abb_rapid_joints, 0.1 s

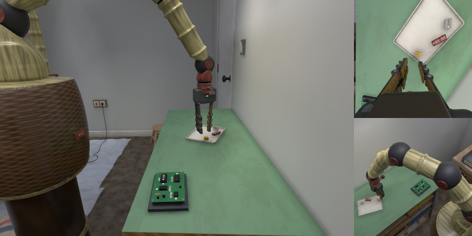R joints -22 49 28 71 0 33 -89, 642 245 81, -1 -1 -100, 93 35 -1, 31. Torso joints 419. Base. Camera 606 -607 405, -10 95 -31, 100 9 -4
MoveAbsJ [-21.8,48.9,27.8,70.6,-0.2,32.9,-88.7], vmax, fine, tool0;
g_MoveTo 31.5;
Set_torso [418.9];
Set_base [0.0,0.0,0.0];

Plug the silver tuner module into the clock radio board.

MoveAbsJ [-25.4,55.2,23.7,62.5,0.5,38.3,-88.8], vmax, fine, tool0;
Set_base [0.2,0.1,0.0];
